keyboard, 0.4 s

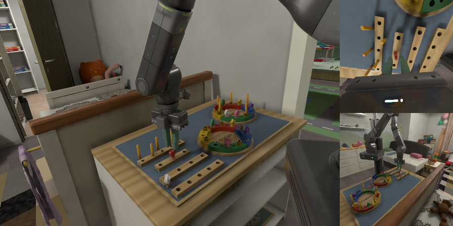R -24 361 589, 0 100 0, 80 0 -60, 21. Base. Camera 439, -3 39 92, 100 9 0

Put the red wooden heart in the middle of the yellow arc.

> d1 f14 w2 q1
